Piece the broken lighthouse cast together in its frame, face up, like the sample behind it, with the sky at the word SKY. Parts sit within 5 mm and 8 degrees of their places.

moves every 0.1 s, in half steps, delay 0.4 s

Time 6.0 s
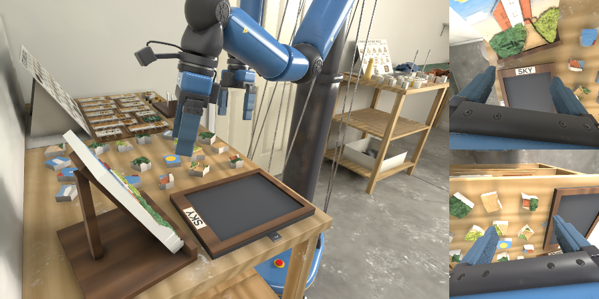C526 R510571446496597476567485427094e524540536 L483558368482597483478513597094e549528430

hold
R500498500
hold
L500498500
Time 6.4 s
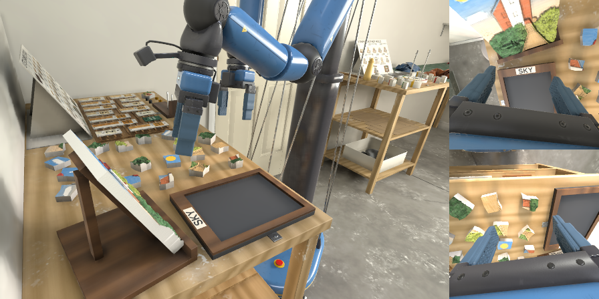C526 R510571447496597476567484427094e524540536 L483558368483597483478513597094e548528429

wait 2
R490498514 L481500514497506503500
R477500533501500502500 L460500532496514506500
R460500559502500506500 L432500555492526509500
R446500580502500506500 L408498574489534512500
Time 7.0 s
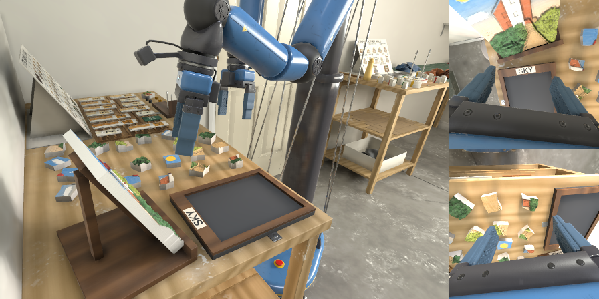C526 R510571447496597476567484427094e524540536 L483558368483597483478513597094e548528429

R437500592502502506500 L398498583488536514500
R436500594504502507500 L398498581488536514500
R438500593505502509500 L403498577487536512500
R438500589505500509500 L413498568485532511500
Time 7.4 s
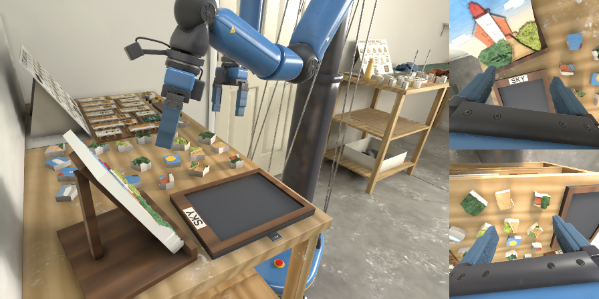C526 R504571456494597476567486427094e524541541 L472558377475595482491517598094e547528432

R441500584504500507500 L436498550488522510500
R448500573502502506500 L460498532494514506500
R463500554502502506500 L480498515497508503500
R477500533
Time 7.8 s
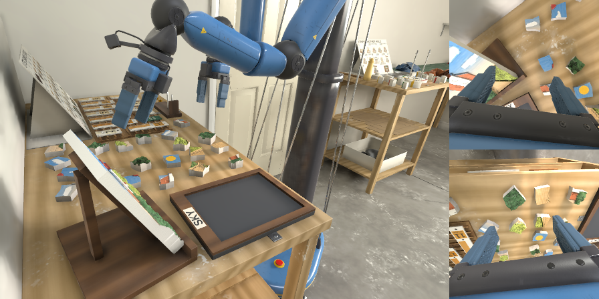C526 R490571476489597478567491426094e527542555 L450558394461590481516527595094e541528439

R488500516
hold
hold
hold
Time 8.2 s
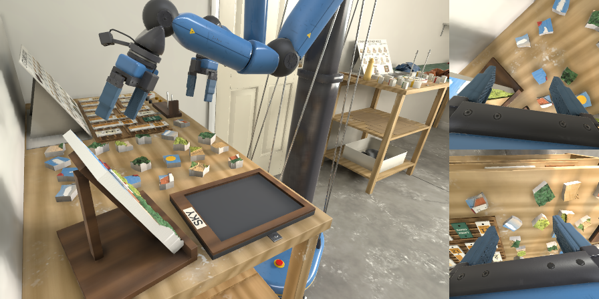C526 R480571490485597480567494426094e533541562 L442558400456588480524532592094e538527442

R482500489505484503500 L520508508504500492500
R459500475509466503500 L544520520507500483500
R432500459516444503500 L570534530514500470500
R409500445520424504500 L592544540518500458500
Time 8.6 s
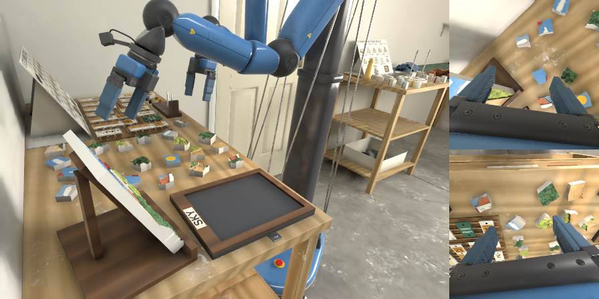C526 R479571491485597480567495426094e534541563 L442558400456588481523532592094e538527442

R396500439520414504500 L599546542520500456500
R394500439520410504500 L592540540518500458500
R397498441518410503500 L570528530513500469500
R397498441515412500500 L545518521508500479500
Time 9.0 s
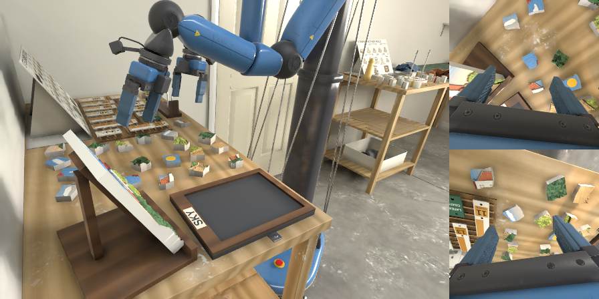C526 R468571485488598484587502451094e526542553 L454563405471595487528521594094e541528443

R403498445514416498500 L523508512
R413498450512424498500
R435498462508444498500 L502500499502500499500
R460498475504464499500
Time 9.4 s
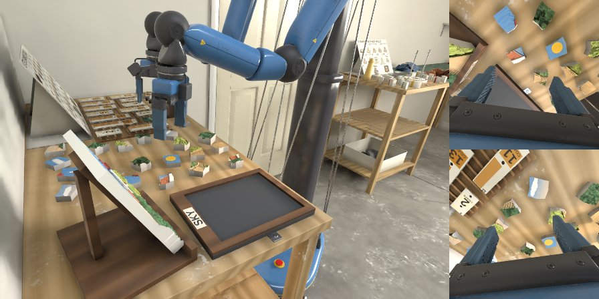C526 R445571471495600493598506517094e505537532 L471571412497600498531503595094e544531445

R484498488500482500500 L500498500
R497498497
hold
hold
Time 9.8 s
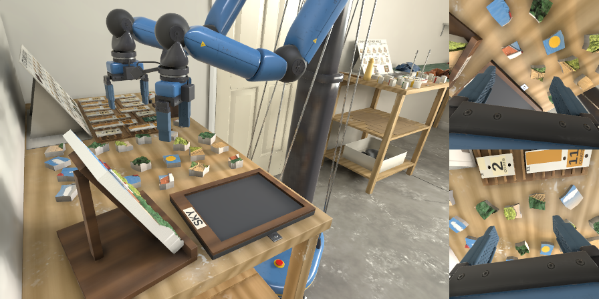C526 R428571462500600500578500563094e487524516 L473572413500600500531500595094e544531445

hold
hold
R500502500
R500502500 L498500501
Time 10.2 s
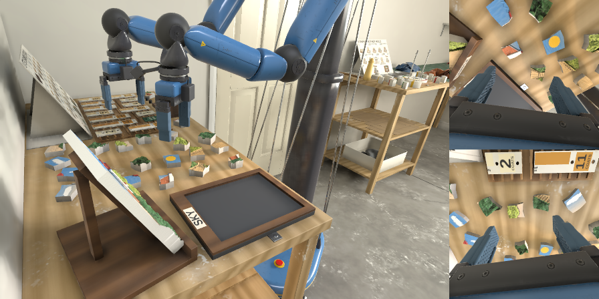C526 R427571461500600500575500567094e485522515 L473571413500600500531500595094e544531445

hold
R500500500
hold
hold
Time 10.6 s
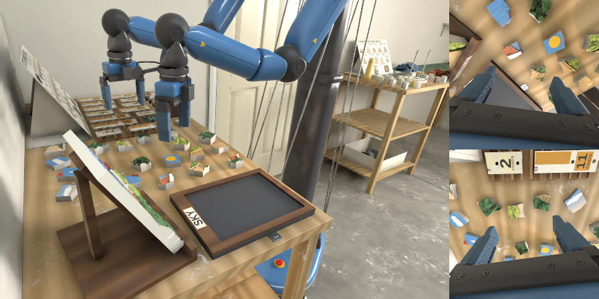C526 R426571460500600500575500566094e485522515 L472571413500600500531500595094e544531445

R516500516500510500500 L498514513500514500468
R533500538500524500500 L493530530500532500500
R554500565500540500500 L487550550499554498500
R571500584500552500500 L482566569500572500500
R580502594498558501500 L481572573500576500500
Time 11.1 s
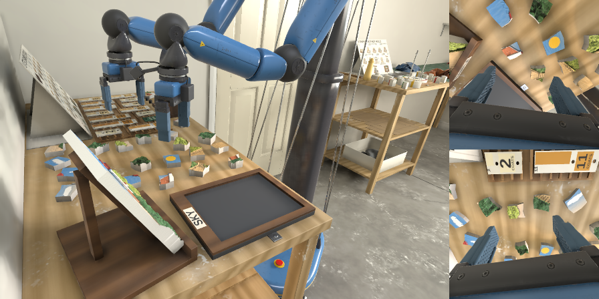C526 R427571461500600500575500566094e485522515 L472572414500600500532500595094e544531445

R583502595499560503500 L483566566500572500500
R582504593497560503500 L487548546501552502500
R582504591495560504500 L492530528501532502500
R582502591494560502500 L496512514501516502500
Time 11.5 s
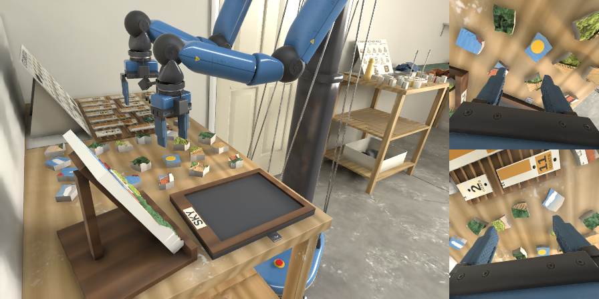C526 R439572476499600499593501538094e495532525 L469584425501600500570500571062e544532449

R580502594496560499500 L499502504
R580504594499560496500
R583504595501560496500
R583502595502560493500
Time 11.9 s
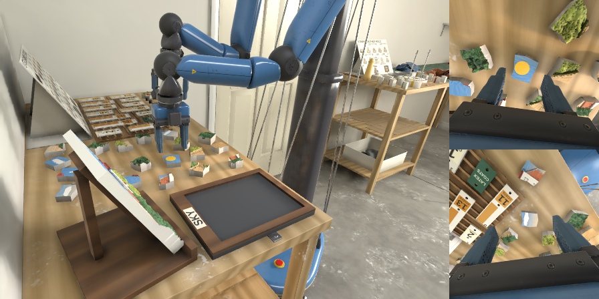C526 R457572496495600496600505493094e515541544 L466594435500600500590500543062e544532453

R582502593504558492500
R579502588504556492500
R572502580503550495500
R552502559503538497500
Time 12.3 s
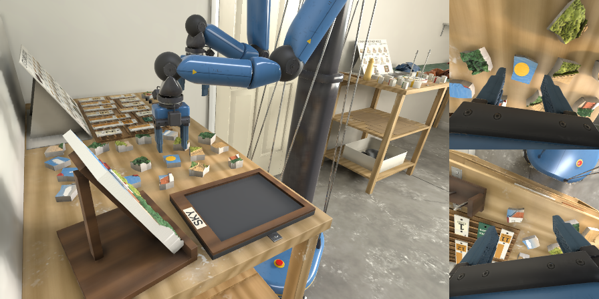C526 R475573517495600497586502450094e537541561 L466594435500600500591500542062e544532453

R533502538501524497500
R514502519502512499500
R504500505
R500500500500500500500
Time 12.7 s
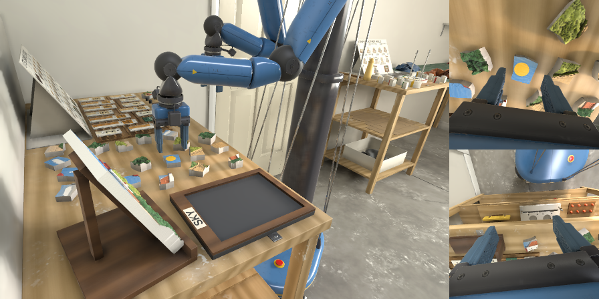C526 R491573535499600499560500420094e559534570 L466594435500600500591500542062e544532453

hold
hold
hold
hold
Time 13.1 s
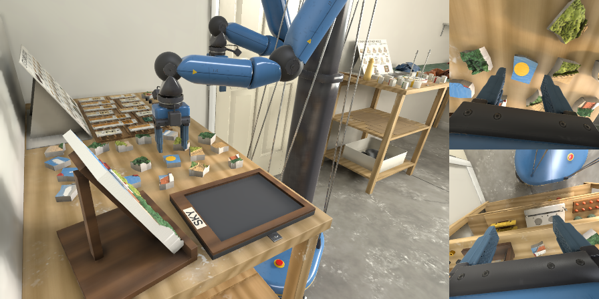C526 R494573539500600500553501415094e566530571 L466594435500600500591500542062e544532453

R498498501
R499498503 L500498500
hold
hold
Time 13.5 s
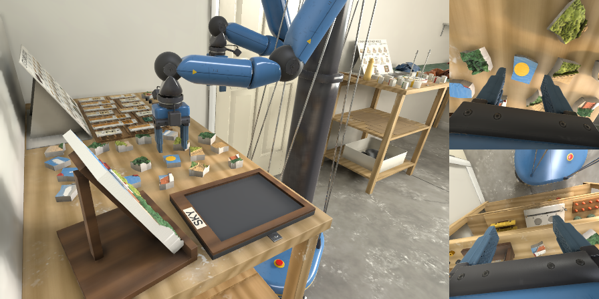C526 R494573539500600500553500415094e566530571 L466594435500600500591500542062e544532453

hold
L502516499
L500534500
L500538500
L500534500
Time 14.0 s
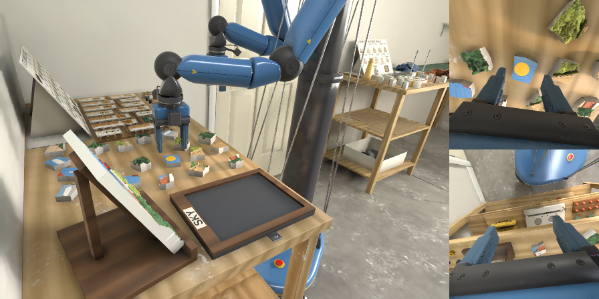C526 R494573539500600500553500415094e566530570 L466594435500600500591500542062e544532453

L500524500
L500514500500500500460
L500506500500500500460
L500502500500500500460
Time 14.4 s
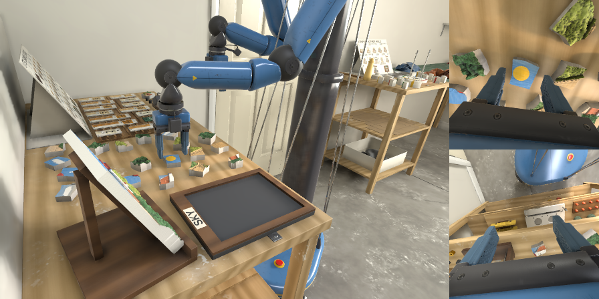C526 R494573539500600500553500415094e566530571 L466599435500600500591500542062e544532453

L500500500500500500460
L500500500500500500490
L501500502500500500490
L501496502500500500490
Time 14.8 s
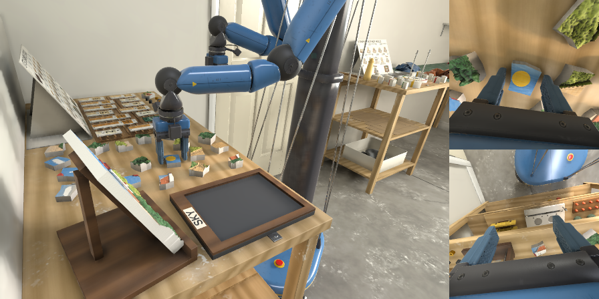C526 R494573539500600500553500415094e566530571 L466603435500600500591500542054e543531452

L502480499
L503462495500502500500
L513444475500512500500
L527438452500526500500
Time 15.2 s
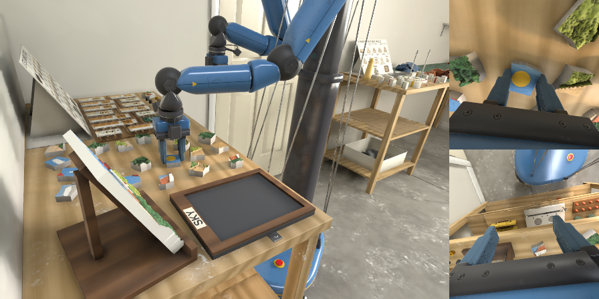C526 R494573539500600500553500415094e566530571 L466603435500600500591500542044e543531452

L541458426500538500500
L552486406499546498500
L556500398499550498500
L556502400499552498500
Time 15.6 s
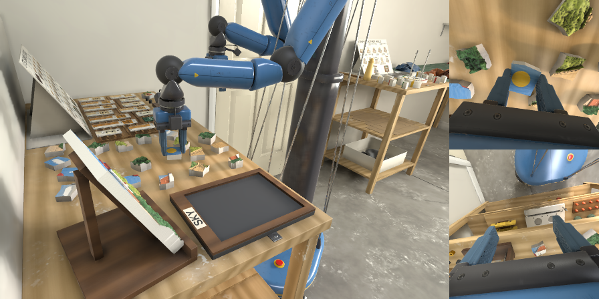C526 R494573539500600500553500415094e566530571 L468594431500600500593501536044e545532452

L556500400499552498500
R500500500 L556500400500550500500
L554500401498550501500
L554500401498552501500
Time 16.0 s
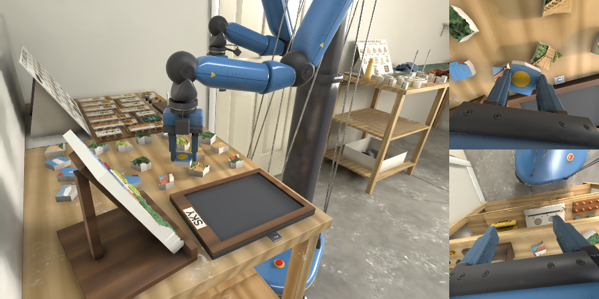C526 R494573539500600500553500415094e566530570 L479590411500600500600500502044e551534447

L556500400499552498500
L554502401499550498500
L550502406498546501500
L543500419498542501500
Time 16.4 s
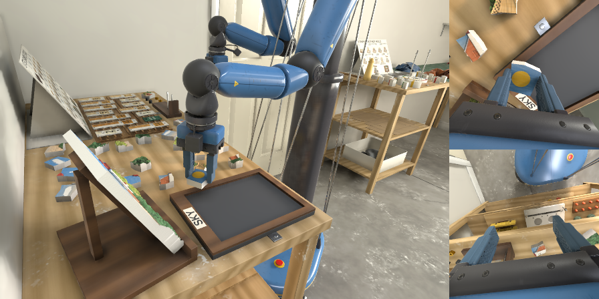C526 R494573539500600500553500415094e566530571 L492591389500600500593500464044e554534440

L532498442498532501500
L519498462498520501500
L512498484499510498500
L503498495
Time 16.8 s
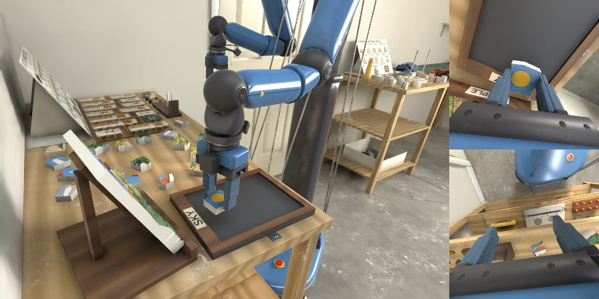C526 R494573539500600500553500415094e566530571 L503591368500600500574500433044e555531430

hold
hold
L499510503
L499522503
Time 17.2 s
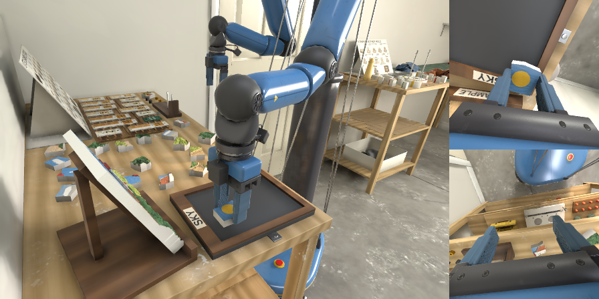C526 R494573539500600500553500415094e566530571 L507591361500600500564500423044e556529425

L500530500
L500530500
L500526500
L499518498
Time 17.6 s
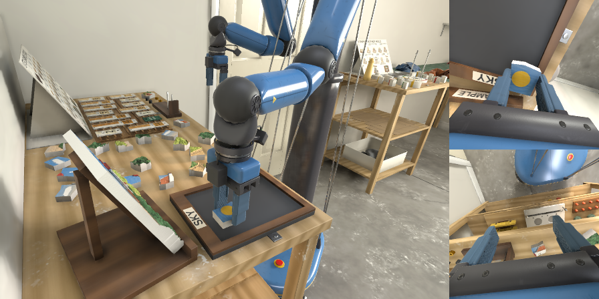C526 R494573539500600500553500415094e566530571 L507593361500600500564500424044e555529425

L498510492
L498506488
L499502492
hold
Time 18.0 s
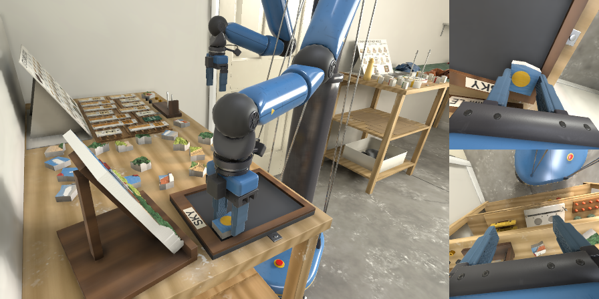C526 R494573539500600500553500415094e566530571 L507599361501600500564500424044e555528424

hold
hold
L500500500500500500510
L501498502500500500507
hold
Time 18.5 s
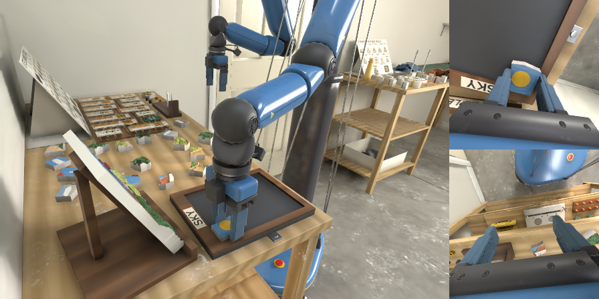C526 R494573539500600500553500415094e566530571 L507600360500600500565500424044e554527422

L500500500
L500500500
hold
L501496502
L501480502
L498464507
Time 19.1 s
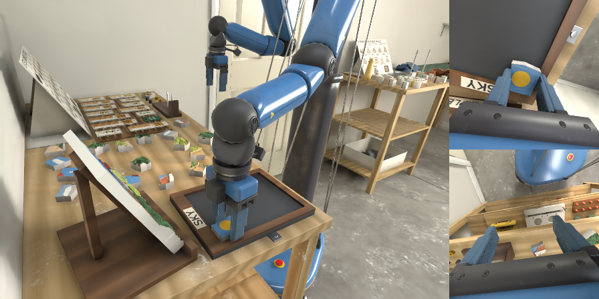C526 R494573539500600500553500415094e566530571 L507600360500600500565500424050e554527422

L490464541500504500500
L479474578500510500512
L472488603500512500500
L469496613500514500500
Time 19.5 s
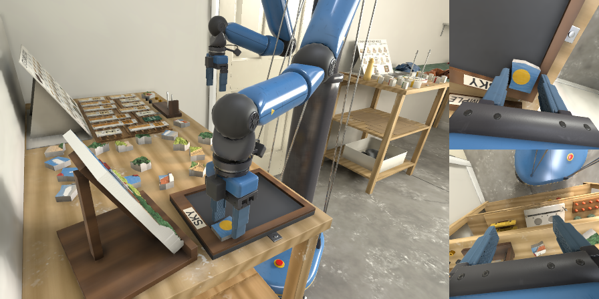C526 R494573539500600500553500415094e566530571 L507597360500600500565500424051e554527423

L470502615500514500500
L471504612500514500500
L471504612502514499500
L471502612502514499500
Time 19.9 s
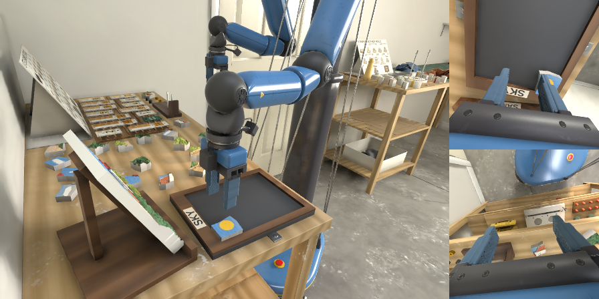C526 R494573539500600500553500415094e566530571 L502593377500600500559500419056e557533433

L469502613503514501500
L469502613503514501500
L469502613500514500500
L471502612500514500500
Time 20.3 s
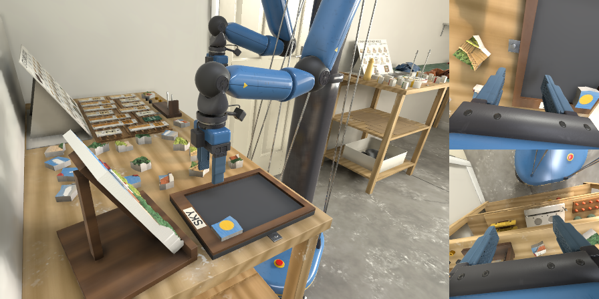C526 R494573539500600500553500415094e566530571 L495593402501600499550499413063e561537446

L473502605502512499500
L475502592503510501500
L480502567503508501500
L487500544502506499500
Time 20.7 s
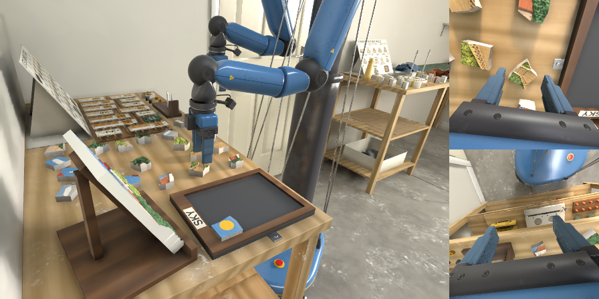C526 R494573539500600500553500415094e566530571 L488593427500600499540499409063e563539454

L494500521
hold
L500500500
hold
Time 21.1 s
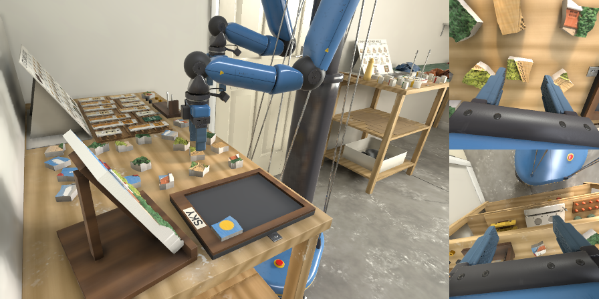C526 R494573539500600500553500415094e566530571 L483594445500600499534499406063e562539458

L500502500
L500516500
L500530500500498500500
L499536498
L497534499
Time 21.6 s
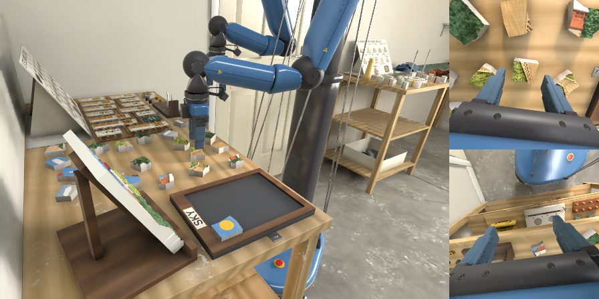C526 R494573539500600500553500415094e566530571 L483594446500600500533500406063e562539458

L500524500
L501514502
L500508500
L500502500
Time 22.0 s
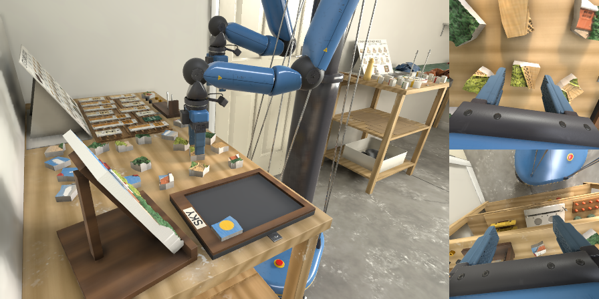C526 R494573539500600500553500415094e566530571 L483599446500600500534500406063e562539458

hold
L500498500500500500460
L500500500500500500460
L500500500500500500460
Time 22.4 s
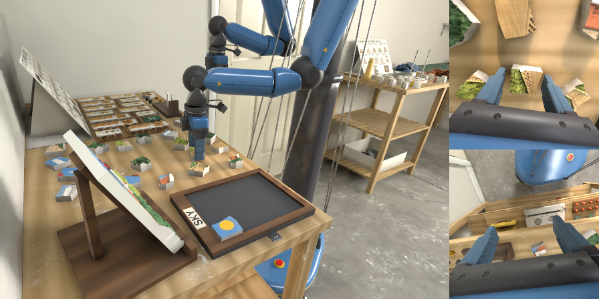C526 R494573539500600500553500415094e566530571 L483603446500600500534500406063e561539458

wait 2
L500500500500500500460
L500496500500500500490
L500482500500500500490
L503464497500500500490
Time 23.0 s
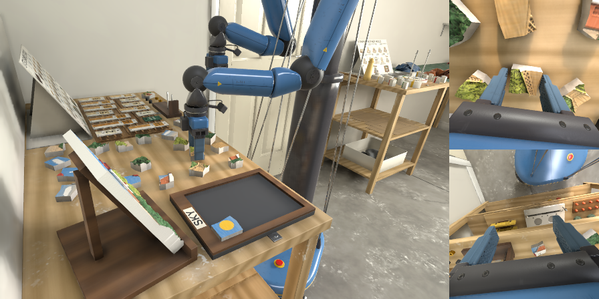C526 R494573539500600500553500415094e566530571 L483603446500600500534500406049e561539458

L520444485501498502500
L542438468500496500500
L566458450500492500500
L582484436500490500500
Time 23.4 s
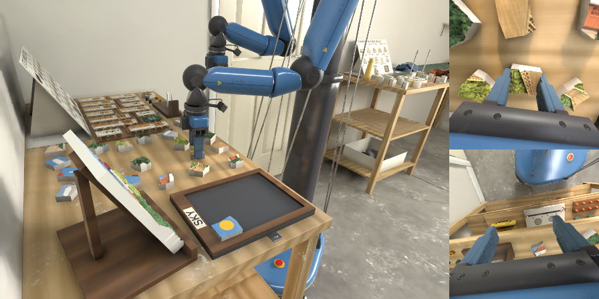C526 R494573539500600500553500415094e566530571 L483602446500600500534500406045e561539458

L589500430499490498500
L588504428499490498500
L589504430499490498500
L587502430497490499500
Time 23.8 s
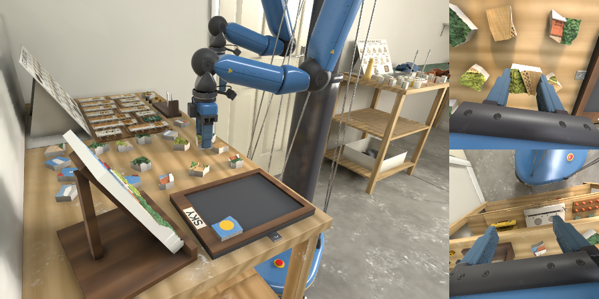C526 R494573539500600500553500415094e566530571 L491591439499600500537500407045e569540458

L580502436497490499500
L572502443499490498500
L552502458
L533502473499496498500
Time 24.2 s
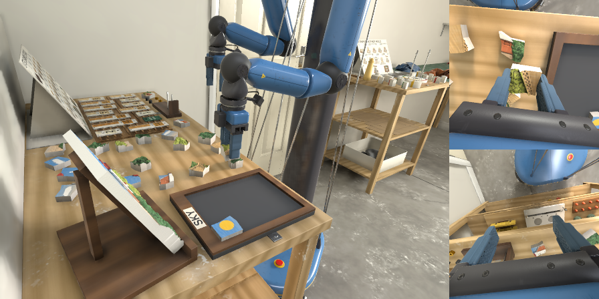C526 R494573539500600500553500415094e566530571 L510591424499600501544501410045e581542460

L517502486
hold
hold
hold
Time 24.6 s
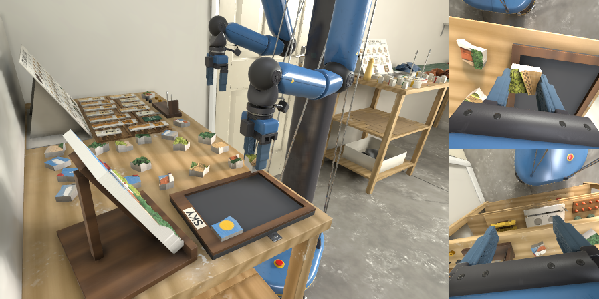C526 R494573539500600500553500415094e566530571 L525591412500600501550501413045e586542464

L500510500
L500520500498498501500
L500528500
L500530500
